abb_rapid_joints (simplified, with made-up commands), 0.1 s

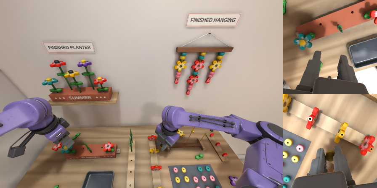R joints 79 67 105 139 -47 -111 -8, 329 -172 143, -6 13 -99, 90 43 0, 17. L joints 134 70 62 125 -38 -108 45, 409 255 222, 6 -3 -100, -66 -75 -1, 32. Torso joints 712. Base. Camera 134 -20 642, 78 -18 -60, -22 -97 0
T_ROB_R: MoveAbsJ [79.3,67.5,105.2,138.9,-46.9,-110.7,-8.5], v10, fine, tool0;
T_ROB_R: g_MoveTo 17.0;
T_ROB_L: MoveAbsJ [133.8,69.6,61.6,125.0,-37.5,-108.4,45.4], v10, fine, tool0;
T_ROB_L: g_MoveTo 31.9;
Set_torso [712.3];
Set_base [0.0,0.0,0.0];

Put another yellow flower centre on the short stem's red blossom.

T_ROB_R: MoveAbsJ [88.6,53.6,104.0,132.1,-40.0,-113.9,7.4], v600, fine, tool0;
T_ROB_R: g_MoveTo 0.0;
T_ROB_L: MoveAbsJ [134.1,77.8,61.2,125.0,-42.8,-108.5,38.4], v400, fine, tool0;
